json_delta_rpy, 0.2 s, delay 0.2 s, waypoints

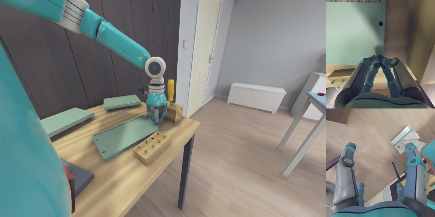R 305 -458 530, 0 0 -100, 0 100 0, 126, tips 0 -73 123, 72 0 123, 0 72 123, -72 0 123. L 408 378 43, 0 1 -100, 71 71 1, 0, tips 0 6 124, 7 0 124, 0 -7 124, -6 0 124. Base. Head 46 26. Camera 140 66 294, 63 65 -43, 72 -70 0

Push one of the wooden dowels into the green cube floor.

{"right": {"index": {"index_x": -0.1, "index_y": 0.0, "index_z": 0.0}, "ring": {"ring_x": 0.1, "ring_y": 0.0, "ring_z": 0.0}}, "left": {"position": {"x": 0.0, "y": 0.0, "z": -14.0}, "rotation": {"roll": -0.2, "pitch": 0.6, "yaw": -0.1}, "thumb": {"thumb_x": 0.0, "thumb_y": -7.0, "thumb_z": -3.6}, "index": {"index_x": -11.8, "index_y": 0.0, "index_z": -5.9}, "middle": {"middle_x": 0.0, "middle_y": 10.4, "middle_z": -5.8}, "ring": {"ring_x": 9.6, "ring_y": 0.0, "ring_z": -5.2}}, "base": {"forward": -0.5, "left": -0.1, "turn_left": 0.1}, "head": {"pan": -0.1, "tilt": 0.0}}
